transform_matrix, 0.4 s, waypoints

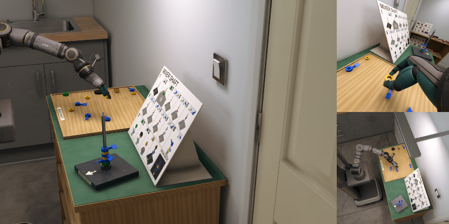R 557 -19 108, 50 5 -86, 9 -100 0, 9, tips 13 23 105, 13 53 105, 6 37 57. Base. Camera 212 -1771 760, 30 87 -38, 94 -33 0
matrix: 0.860 0.092 0.502 0.557 0.079 -0.996 0.047 -0.019 0.504 -0.001 -0.863 0.108; gripper: 0.009; thumb: 0.013 0.023 0.105; index: 0.013 0.053 0.105; middle: 0.006 0.037 0.057
base: 0.000 0.000 0.000

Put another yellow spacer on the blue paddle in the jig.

matrix: 0.855 -0.148 0.496 0.513 -0.129 -0.989 -0.074 -0.162 0.502 -0.001 -0.865 0.175; gripper: 0.000; thumb: 0.013 0.029 0.104; index: 0.014 0.048 0.104; middle: 0.006 0.036 0.058
